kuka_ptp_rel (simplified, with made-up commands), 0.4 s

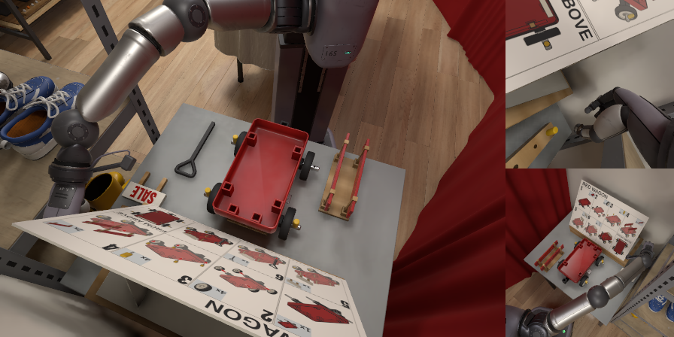R joints 129 49 -5 44 13 -27 -55, 593 -588 118, 25 -17 -95, 95 -16 28, 14, tips 12 20 104, 13 58 106, 6 37 62, -9 34 55. Torso joints 650. Base. Camera 785 -275 653, -51 3 -86, 6 100 0

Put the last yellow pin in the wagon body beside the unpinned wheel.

PTP_REL {A1 -2.29, A2 1.26, A3 2.39, A4 0.40, A5 0.46, A6 1.79, A7 -1.95}
GRIP(14.5)
